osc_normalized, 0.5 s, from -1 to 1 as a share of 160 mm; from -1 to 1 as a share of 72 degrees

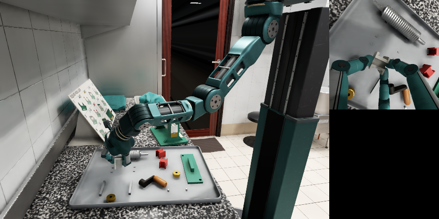R 626 81 926, 0 -43 -90, -100 1 0, 21, tips 0 -33 153, 10 6 154, -10 6 153. Base. Camera 590 752 1358, -17 -93 -33, -98 18 1

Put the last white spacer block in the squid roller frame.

[-0.038, -0.579, 0.218, -0.022, -0.007, -0.188, 0.92, 0.000, 0.000, 0.000, 0.000, 0.000, 0.000, 0.000, 0.000, 0.000, 0.000, 0.000, 0.000]
